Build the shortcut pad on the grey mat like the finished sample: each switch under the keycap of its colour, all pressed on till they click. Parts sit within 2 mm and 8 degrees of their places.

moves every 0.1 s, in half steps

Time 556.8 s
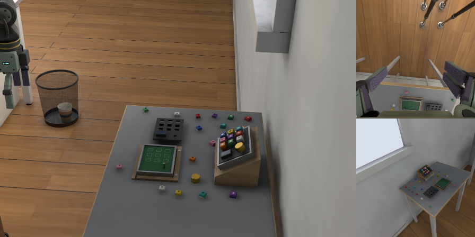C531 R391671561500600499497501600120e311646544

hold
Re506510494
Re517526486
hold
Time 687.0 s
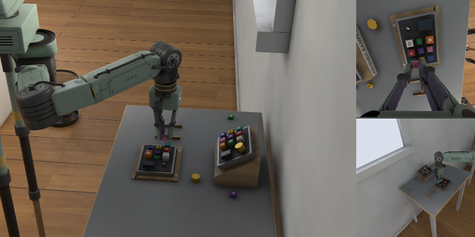C531 R493703566501600500403501522017e416655519

R438512474500472503500e436518484
R458510483500482503500
R477510491
R492508497500496500500
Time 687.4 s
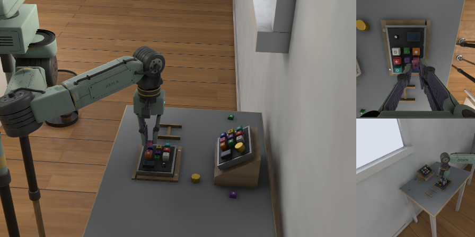C531 R483705562500600500400500508017e406658516

hold
hold
hold
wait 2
R500510500500502500500
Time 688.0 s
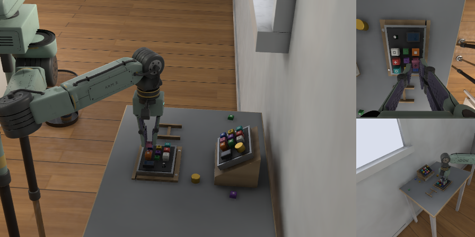C531 R483706562500600500400500507017e406659516

R500520500
R500520500500502500500
R500514500
R499510499
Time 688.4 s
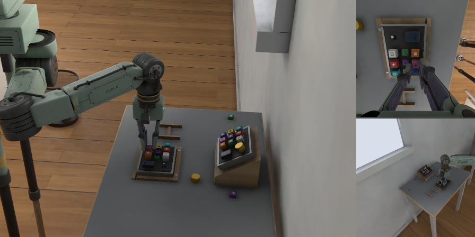C531 R483709562500600500400500509017e406660516

R500510497
R500512500
R500514500
R500508500
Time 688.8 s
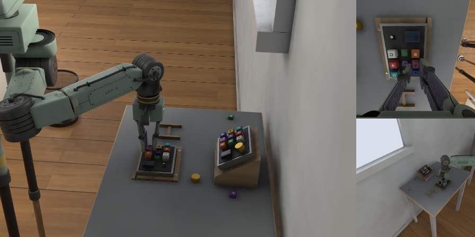C531 R483710562501600500400501509017e406661516

R500500500501500501510
R500500500501500501506
hold
hold
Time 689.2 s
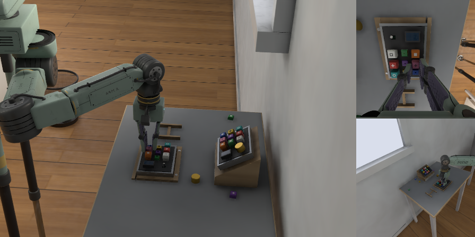C531 R483710562500600500400500509017e406662516

hold
hold
hold
hold
R500486500
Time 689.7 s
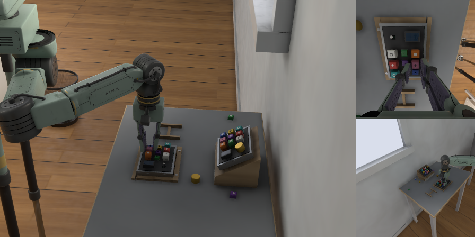C531 R483710562500600500400500509023e406662516

R503474500e503480503
R520474511500504500500
R541482524500508500505
R563490536500514500500
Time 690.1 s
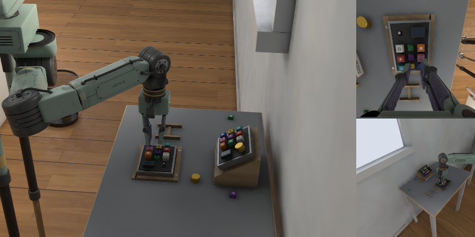C531 R488705565500600500401500512025e411658517

R582494540500518500500e590480526
R596498543500520500500e602482534
R602504540499520499500e596488537
R600510536499518499500e592496541
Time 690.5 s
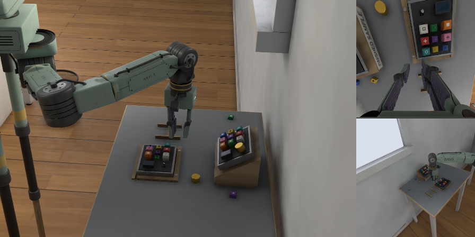C531 R508705574499600500403499526028e430655523

R603514530499520499500e592502547
R605518526500520500500e586506550
R606520522500520497500e579510551
R605522520500520497500e575510556
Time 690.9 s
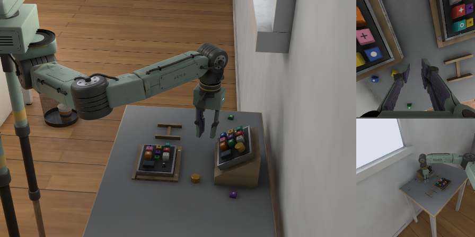C531 R529709579499600500408499539028e449656534

R605522517500520497500e576512563
R605522512499520499500e575514570
R607520509499520499500e570514577
R602514506500518497500e570512582
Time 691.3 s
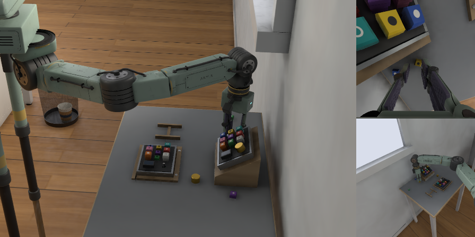C531 R550713582499600501414499551028e464658549

R595508502499516496500e560508584
R574500498497514494500
R550496496499510493500
R524496496
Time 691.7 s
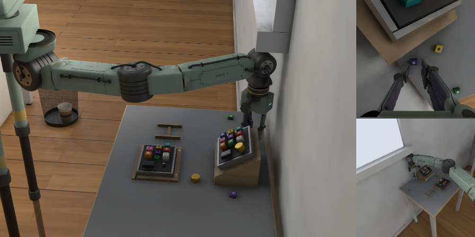C531 R564712582501600500419501559028e474660563

R508502497
R503504500
hold
hold
hold
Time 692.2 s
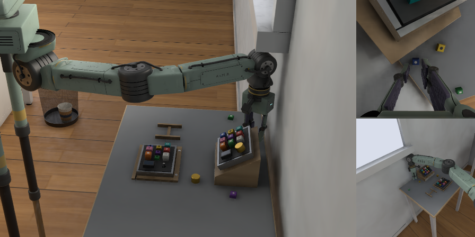C531 R564713582502600500419502559028e475660564

hold
R500510500499498499500
R500520500499496499500
R500524500500496500500
R501518499
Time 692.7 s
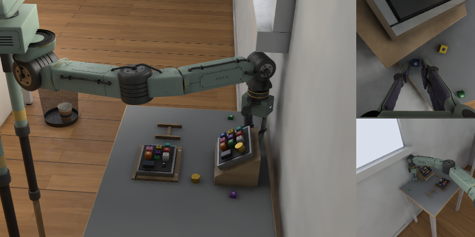C531 R564716582503600500418502557028e474662563

R501508499
R500504500
hold
R500502500500500500482
